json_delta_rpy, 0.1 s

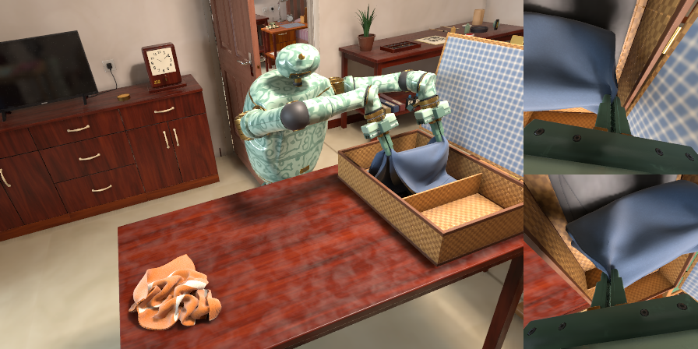R 564 30 967, 45 6 -89, 33 92 23, 4. L 636 233 964, 43 0 -90, 33 93 16, 3. Base. Camera 1203 -986 1596, -70 50 -51, 63 77 -10

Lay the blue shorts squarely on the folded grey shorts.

{"right": {"position": {"x": -5.7, "y": 2.0, "z": -6.2}, "rotation": {"roll": 0.3, "pitch": 0.8, "yaw": 0.2}, "grip": 0.02}, "left": {"position": {"x": -5.8, "y": 2.1, "z": -6.5}, "rotation": {"roll": 0.1, "pitch": 0.5, "yaw": 0.0}, "grip": 0.02}}
